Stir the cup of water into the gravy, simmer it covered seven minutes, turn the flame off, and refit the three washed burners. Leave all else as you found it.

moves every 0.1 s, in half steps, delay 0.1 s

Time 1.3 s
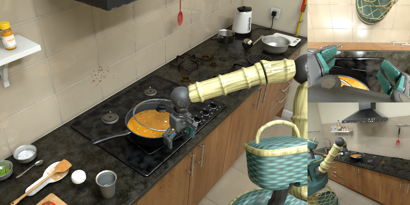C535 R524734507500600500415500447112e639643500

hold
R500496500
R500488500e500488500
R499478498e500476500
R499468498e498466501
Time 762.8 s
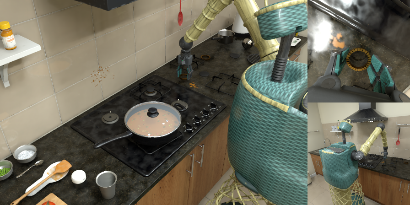C535 R546761694500600501414500551063e600610644

R406454416499496498500
R404458413500496500500
R403460411498496501500e454484442
R400470411498496501500e455492446
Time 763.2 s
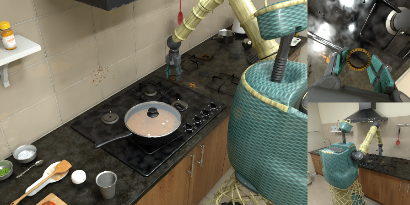C535 R526752676501600501413500549063e589604629

R400480411498494501500e447500445
R398494409e440508446
R397502408500496500500e436516448
R398508409500496500500
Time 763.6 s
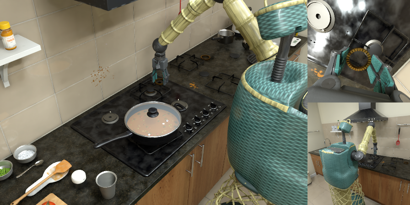C535 R504749657501600500411501546063e577604617

R398512409500494503500
R400514408
R398514409500496500500e439534448
R398512409500494500500
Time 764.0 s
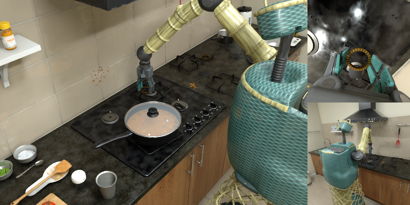C535 R482751637501600500410500543063e563609604

R398514409e444542455
R400514408500496503500e453546476
R399514407500494503500e458554502
R398512409e460562514
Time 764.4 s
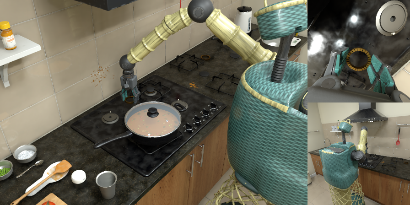C535 R460754617501600501408501539063e550619595

R401512412498496501500e460570516
R411512419498496501500e462572517
R425510434500496503500e467566513
R452516459e477552513
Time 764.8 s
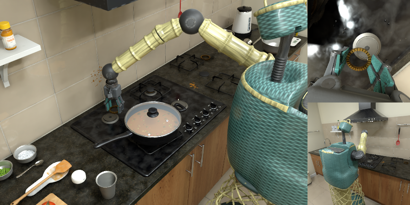C535 R440757599501600500407501536063e541634598

R477522480e486536508
R492516493
hold
hold
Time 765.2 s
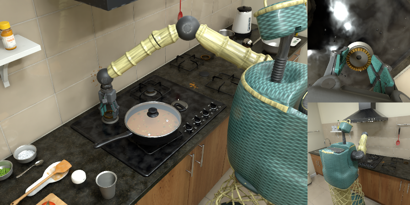C535 R435761595500600500407500536063e538642599

hold
R501500502
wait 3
R500510503
R499518506
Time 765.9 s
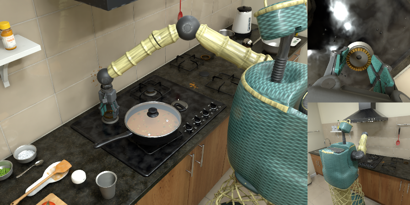C535 R435761595500600500407500536063e538642599

R500522503
R498516501
R500508500
hold
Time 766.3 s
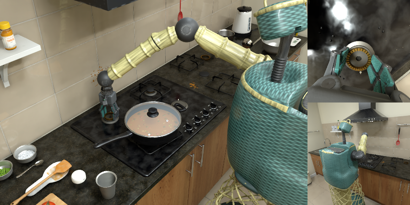C535 R435765596500600500407500536063e537645599

hold
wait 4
R502502499500500500514
hold
R500502500
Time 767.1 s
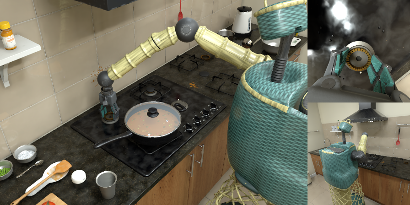C535 R435765596500600500407500536067e537644599

hold
hold
hold
R503482500
R507466505500500500517
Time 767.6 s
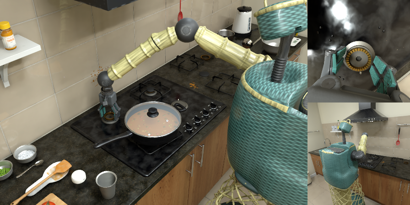C535 R435765596500600500407500536077e537645599

R531460527
R560468547e543446542
R584474569e558438558
R597480579e565438561
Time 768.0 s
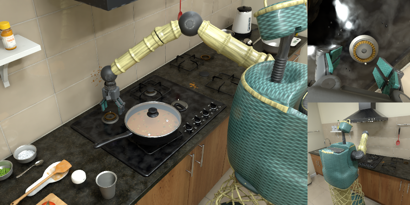C535 R441758601500600501407500536095e542636603

R600482579e570444560
R599482578e573448557
R601482581e574452556
R604482584e576456555
